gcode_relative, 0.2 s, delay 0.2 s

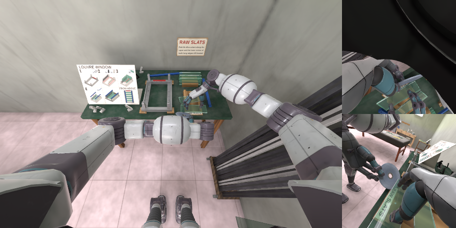R 668 -172 50, -21 1 -98, -10 99 3, 88, tips 21 3 153, 34 111 155, 9 110 154. L 559 -125 60, 97 6 -23, 24 -6 97, 0, tips 13 -49 152, 36 -67 154, 9 -71 157. Base. Head 0 54. Camera 111 3 728, 58 0 -81, 0 -100 0

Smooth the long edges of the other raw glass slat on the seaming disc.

T1 G91 G1 X0.0 Y0.0 Z0.0 A0.0 B0.0 C0.0 S71.7
T2 G91 G1 X-0.2 Y-41.8 Z0.3 A-2.3 B0.0 C-2.2 S0.0
T2 M100 (thumb) 1.0 0.4 0.2
T2 M100 (index) 0.1 2.9 -1.9
T2 M100 (middle) 0.1 -3.0 2.1
